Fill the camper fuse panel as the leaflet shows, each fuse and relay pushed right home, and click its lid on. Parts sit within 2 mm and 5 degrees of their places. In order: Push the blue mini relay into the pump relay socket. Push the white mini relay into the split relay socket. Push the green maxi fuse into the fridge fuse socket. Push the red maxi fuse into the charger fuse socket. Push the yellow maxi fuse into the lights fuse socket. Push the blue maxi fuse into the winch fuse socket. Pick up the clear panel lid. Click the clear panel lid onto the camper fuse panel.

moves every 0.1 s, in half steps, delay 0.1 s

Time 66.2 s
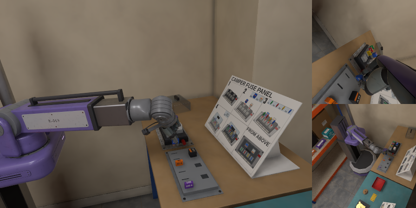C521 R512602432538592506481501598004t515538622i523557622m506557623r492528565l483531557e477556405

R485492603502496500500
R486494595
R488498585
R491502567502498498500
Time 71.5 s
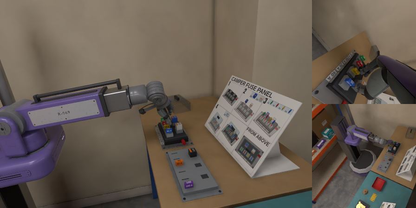C521 R509597467537593506487498599026t515527622i524568624m507568623r492531578l482532569e472553434

R519464592511532510500
R519476594513536510500
R520482590513536510500
R518486590510536512500
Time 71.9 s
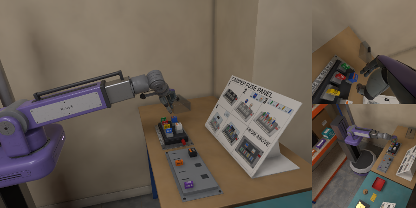C521 R513590486530595505511491599027t515526622i524568623m507569623r492531578l482532570e474547448

R518490586510536512500
R516494586511536510500
R518496586509538510500
R517496584507538509500
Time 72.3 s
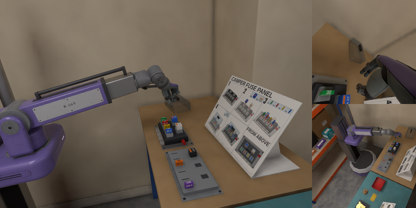C521 R517589504523597504536488592027t515526622i524568623m507569623r492531578l482532570e475546465

R519498584507538509500
R516500586507536509500
R517502584507536509500
R519504584505538509500
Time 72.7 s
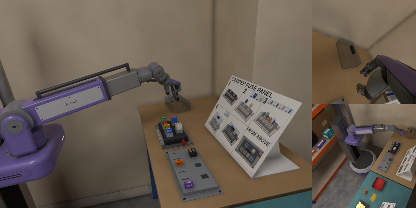C521 R520589522516599503560488579027t515526622i524568623m507569623r492531578l482532570e476545483

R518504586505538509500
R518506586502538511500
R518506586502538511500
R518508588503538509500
